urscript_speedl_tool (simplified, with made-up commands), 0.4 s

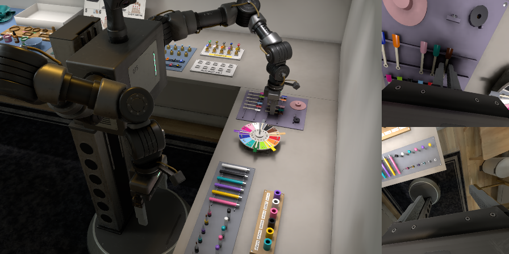R -119 738 612, 0 100 0, -34 0 -94, 110. L 326 1004 1331, 0 100 0, -31 0 -95, 10. Base. Camera 1023, -2 63 77, 100 3 0

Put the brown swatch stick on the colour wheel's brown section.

right: speedl(in_tool([0.000, 0.000, 0.000, 0.00, 0.00, 0.00]), a=5)
right: rq_move(0)
left: speedl(in_tool([0.000, 0.000, 0.000, 0.00, 0.00, 0.00]), a=5)
left: rq_move(251)
set_base([0.000, 0.000, 0.000])
